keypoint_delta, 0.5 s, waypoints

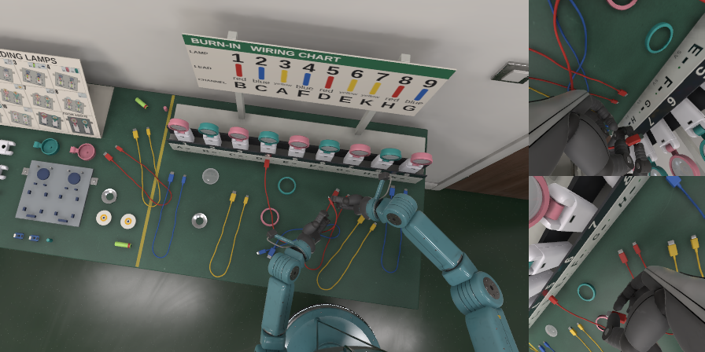R 199 1214 233, -95 24 19, 25 97 5, 1, tips 18 34 107, 18 57 109, 6 44 67. L 193 1215 201, 59 -21 78, -27 -96 -6, 9, tips 18 -30 106, 18 -64 108, 6 -44 74. Base. Camera 1357, 1 97 24, 100 -1 0

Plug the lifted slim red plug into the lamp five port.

R500500500501504501499496500t500504498i500497499m500500500 L540499519463492518462483521t500500500i500500500m500500499
